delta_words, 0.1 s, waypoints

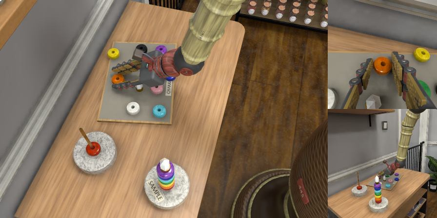R -172 792 567, -77 59 23, 14 -20 97, 40. Camera 830, -3 87 49, 100 4 0

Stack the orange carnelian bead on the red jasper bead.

R left 2 up 26 near 7 tipaway 0 close 9
